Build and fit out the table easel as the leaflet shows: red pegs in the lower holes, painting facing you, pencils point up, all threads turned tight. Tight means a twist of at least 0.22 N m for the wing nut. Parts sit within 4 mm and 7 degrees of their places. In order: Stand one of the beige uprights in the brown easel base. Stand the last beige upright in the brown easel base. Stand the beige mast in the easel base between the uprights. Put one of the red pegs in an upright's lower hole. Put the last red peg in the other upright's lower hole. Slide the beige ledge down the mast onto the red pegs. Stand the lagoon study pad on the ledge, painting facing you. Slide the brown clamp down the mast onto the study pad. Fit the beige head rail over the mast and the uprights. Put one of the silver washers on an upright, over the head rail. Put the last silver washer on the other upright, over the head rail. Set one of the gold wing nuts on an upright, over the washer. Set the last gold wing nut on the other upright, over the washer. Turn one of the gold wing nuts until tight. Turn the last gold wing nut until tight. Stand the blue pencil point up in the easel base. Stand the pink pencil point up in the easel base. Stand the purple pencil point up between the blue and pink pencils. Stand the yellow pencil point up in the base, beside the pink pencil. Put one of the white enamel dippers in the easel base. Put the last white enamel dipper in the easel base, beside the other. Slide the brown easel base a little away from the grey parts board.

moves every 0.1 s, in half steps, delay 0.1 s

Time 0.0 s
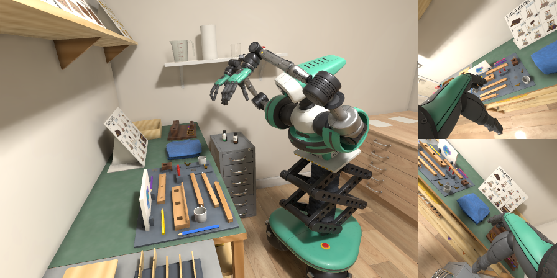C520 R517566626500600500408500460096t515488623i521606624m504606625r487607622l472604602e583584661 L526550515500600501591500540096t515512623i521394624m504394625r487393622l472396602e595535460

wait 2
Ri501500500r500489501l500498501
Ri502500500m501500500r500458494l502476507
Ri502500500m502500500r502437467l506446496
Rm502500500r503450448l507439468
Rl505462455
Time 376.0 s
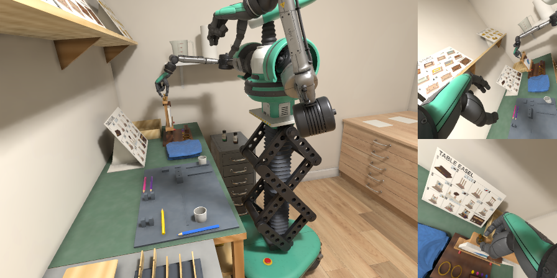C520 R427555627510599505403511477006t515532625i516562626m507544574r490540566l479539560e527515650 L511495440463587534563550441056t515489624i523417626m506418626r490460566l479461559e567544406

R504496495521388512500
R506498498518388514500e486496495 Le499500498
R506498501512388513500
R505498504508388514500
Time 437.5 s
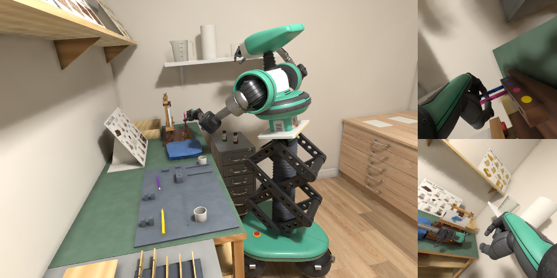C520 R547515656451587508415450515009t515529625i515564626m507543574r490540566l478539560e650543672 L448611678413532538461503408000t518465606i519446608m507456567r491459560l480462554e495585556

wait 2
L500490500
L500482500
L500474500
L499472498
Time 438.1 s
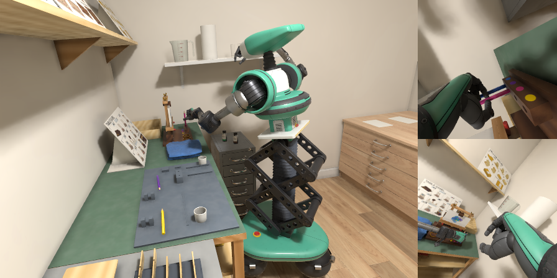C520 R547515656451587508415450515009t515529625i515564626m507543574r490540566l478539560e650543672 L448609678413532538461503408000t518465606i519446608m507456567r491459560l480462554e495585555

L499466498
L499466498
L501472492
L502478483
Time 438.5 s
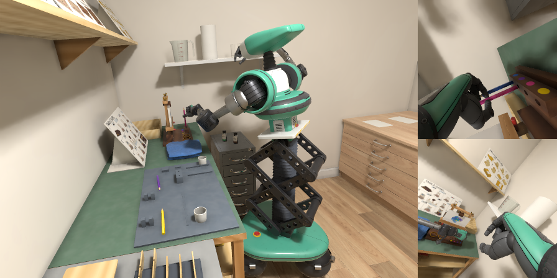C520 R547515656451587508415450515009t515529625i515564626m507543574r490540566l478539560e650543672 L448602678413532538461503408000t518465606i519446608m507456567r491459560l480462554e492582554

L504490475
L504496472
L502502473
L503502478
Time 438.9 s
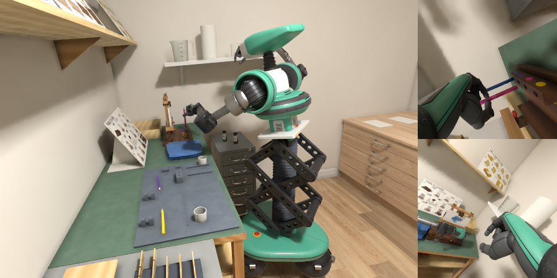C520 R547515656451587508415450515009t515529625i515564626m507543574r490540566l478539560e650543672 L449601673413532538461503408000t518465606i519446608m507456567r491459560l480462554e490583550

L503508488
L501508494
L499506498
hold
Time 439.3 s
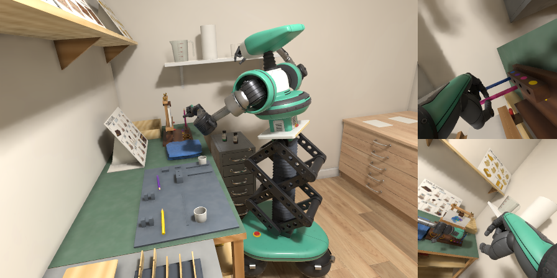C520 R547515656451587508415450515009t515529625i515564626m507543574r490540566l478539560e650543672 L449603671413532538461503408000t518465606i519446608m507456567r491459560l480462554e489584547

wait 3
L500500500
L500504500497500500500
L500506500
L501504502
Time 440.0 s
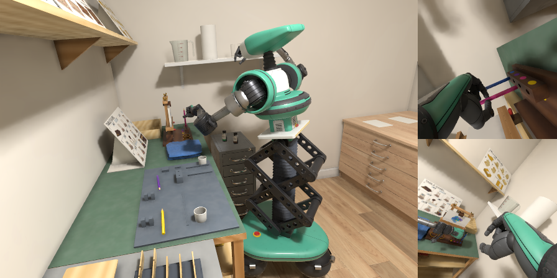C520 R547515656451587508415450515009t515529625i515564626m507543574r490540566l478539560e650543672 L449603670413532538461502408000t518465606i519446608m507456567r491459560l480462554e489584547

L503504500
L502506499
L499506498
L499506498
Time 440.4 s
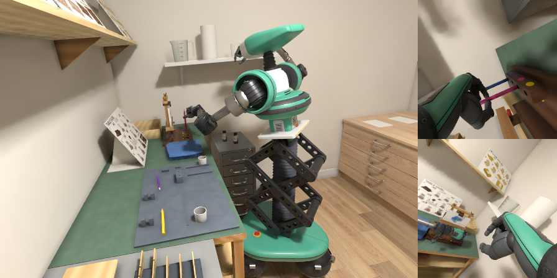C520 R547515656451587508415450515009t515529625i515564626m507543574r490540566l478539560e650543672 L449604671413533538461502408000t518465606i519446608m507456567r491459560l480462554e490584547

L500506500
L502510499
L500512500
L500512500
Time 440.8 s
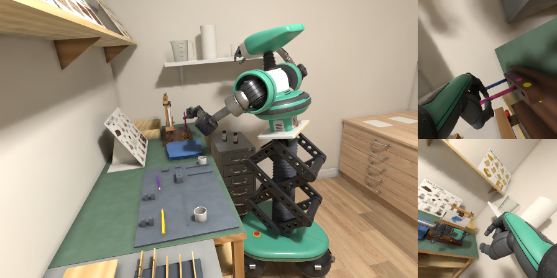C520 R547515656451587508415450515009t515529625i515564626m507543574r490540566l478539560e650543672 L449606670413533538461502408000t518465606i519446608m507456567r491459560l480462554e490585547

L500512500
L502510499
L502512499
L500510500
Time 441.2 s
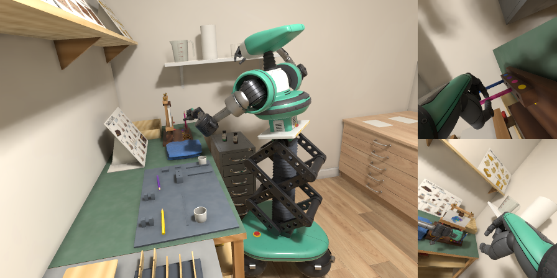C520 R547515656451587508415450515009t515529625i515564626m507543574r490540566l478539560e650543672 L449609670413533537461502408000t518465606i519446608m507456567r491459560l480462554e491586547

L500512500
L500512500
L502510499
hold
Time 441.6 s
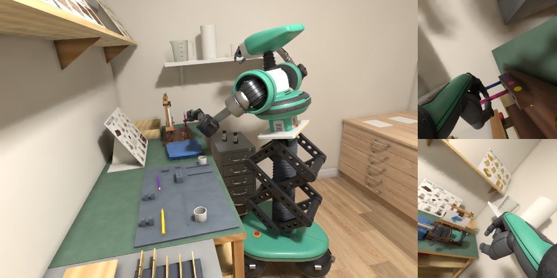C520 R547515656451587508415450515009t515529625i515564626m507543574r490540566l478539560e650543672 L449611670413533537461502408000t518465606i519446608m507456567r491459560l480462554e492587547

hold
hold
hold
hold
Lt500499499i500501499l499500500
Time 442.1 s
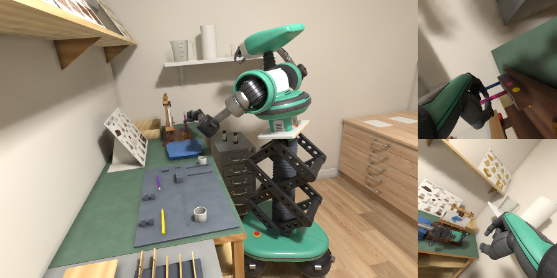C520 R547515656451587508415450515009t515529625i515564626m507543574r490540566l478539560e650543672 L449612670413533537461502408000t518465606i519446608m507456567r491459560l480462554e492588547

Lt501500500i500501500l500500501
Lt500501500i500499500l501500500
Lt500502500i500498500l501500500
L500500500t500503501i500497500
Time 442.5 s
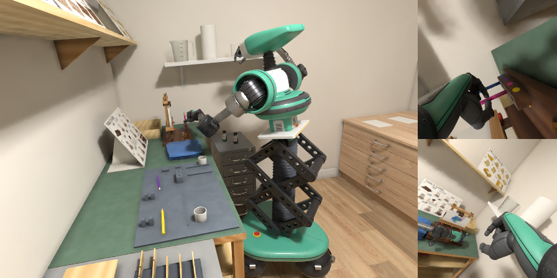C520 R547515656451587508415450515009t515529625i515564626m507543574r490540566l478539560e650543672 L449612670413533537461502408000t518466606i519445608m507456567r490459560l479462555e492588547

Lt500506501i499492500m500500502r500500502l500500501
Lt500504500m500501505l500500502
Lt500501500m500500505r499500503l500499504
Lm500500505
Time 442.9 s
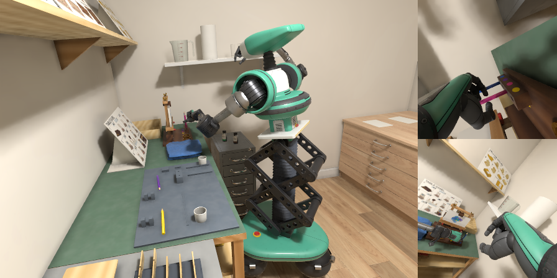C520 R547515656451587508415450515009t515529625i515564626m507543574r490540566l478539560e650543672 L449612670413533537461502408009t518471607i518438608m507456570r491459562l479462556e492588547

Lt500499500r500500502l500499503
L505496494r500500502
L511494482502496499500l500500501
L513494460504490495500r500501501
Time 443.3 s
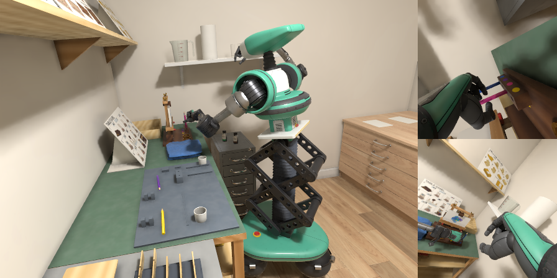C520 R547515656451587508415450515009t515529625i515564626m507543574r490540566l478539560e650543672 L449611670413533538461502408008t518470607i518437608m507456574r490459564l479461559e492588547

L509494438506484491500r500501501
L500494413510476487500
L493496390512468483500e511538417
L485500376516462481500e516536411
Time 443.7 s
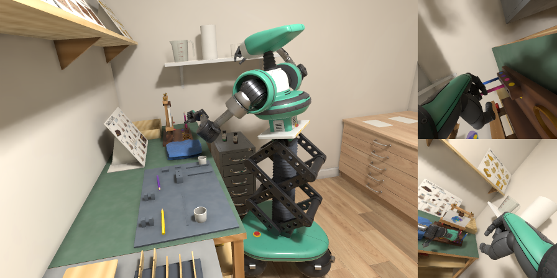C520 R547515656451587508415450515009t515529625i515564626m507543574r490540566l478539560e650543672 L451610659412536530471508405008t518470607i518437608m507456574r490460565l479461560e493593537

L480500373517460480500
L479502371516458478500
L476502371516458478500
L476502371516458478500
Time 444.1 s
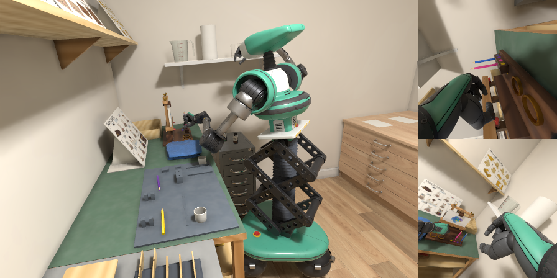C520 R547515656451587508415450515009t515529625i515564626m507543574r490540566l478539560e650543672 L448611633413547512498521402008t518470607i518437608m507456574r490460566l479461560e497600519

L476504371516460478500
L476502371516460478500e520496420
L476504371518458477500e519490421
L476504371518458477500
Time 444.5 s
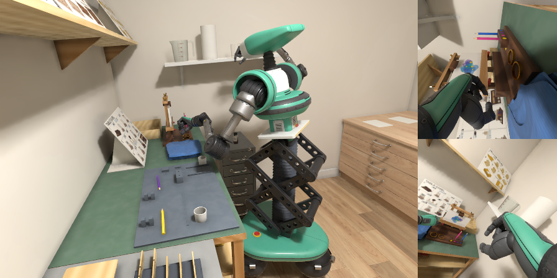C520 R547515656451587508415450515009t515529625i515564626m507543574r490540566l478539560e650543672 L444612603421561494531531410008t518470607i518437608m507456574r490460566l479461560e503600499

L476504371518460477500
L475504369519460478500
L476504368519460478500
L478506367518460477500
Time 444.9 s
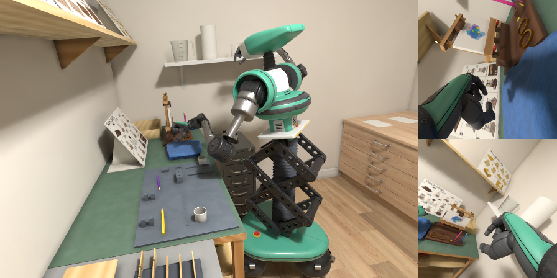C520 R547515656451587508415450515009t515529625i515564626m507543574r490540566l478539560e650543672 L440613577435574484558535427008t518470607i518437608m507456574r490460566l479461560e509595483

L478504367518460477500
L478506367519458476500
L480506366520458477500
L482508366520460477500
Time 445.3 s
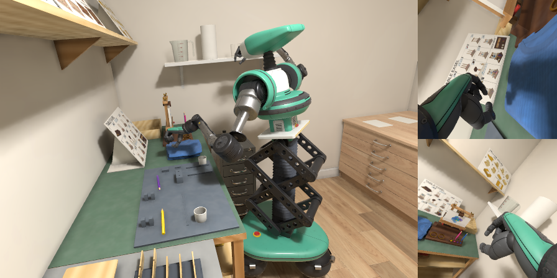C520 R547515656451587508415450515009t515529625i515564626m507543574r490540566l478539560e650543672 L437615554450585480578533447008t518470607i518437608m507456574r490460566l479461560e514589472

L484508365519460478500
L484510365519460478500
L486512364519458478500
L487514362519458478500e554508489
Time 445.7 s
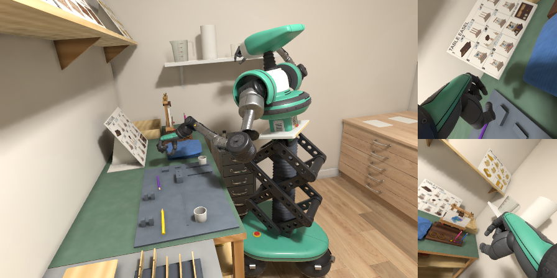C520 R547515656451587508415450515009t515529625i515564626m507543574r490540566l478539560e650543672 L435617524471594483594525478008t518470607i518437608m507456574r490460566l479461560e530587463

L490516363520458480500e547506493
L492520369520460480500e538506497
L494524378518464481500e528508501
L496526394514468485500e520506503
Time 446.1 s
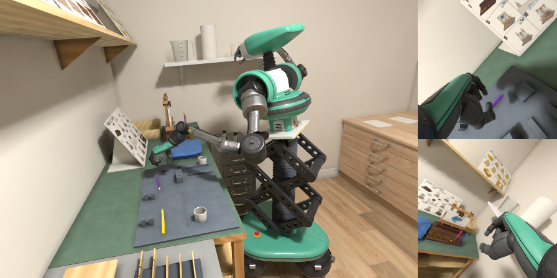C520 R547515656451586508415450515009t515529625i515564626m507543574r490540566l478539560e650543672 L434621498488599492599512508008t518470607i518437608m507456574r490460566l479461560e538589462

L498532414512474489500e514506502
L500530440507482492500
L501532464504488495500
L501522484
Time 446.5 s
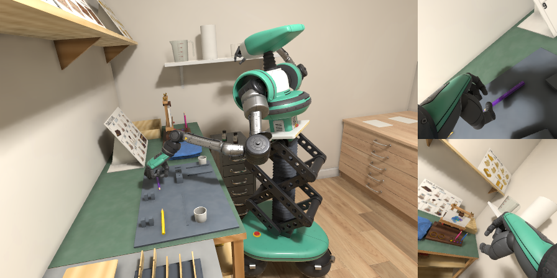C520 R547515656451587508415450515009t515529625i515564626m507543574r490540566l478539560e650543672 L434627482497600498597504524008t518470607i518437608m507456574r490460566l479461560e540590463

hold
hold
hold
hold
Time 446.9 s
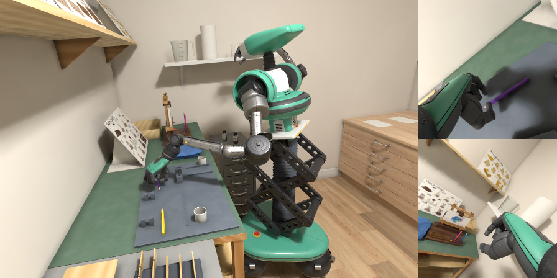C520 R547515656451587508415450515009t515529625i515564626m507543574r490540566l478539560e650543672 L434629481497600499597503526008t518470607i518437608m507456574r490460566l479461560e541590463

hold
L500502500t500501500i500499500
L500506500
L501510502503500500500
L501510502
L503510500
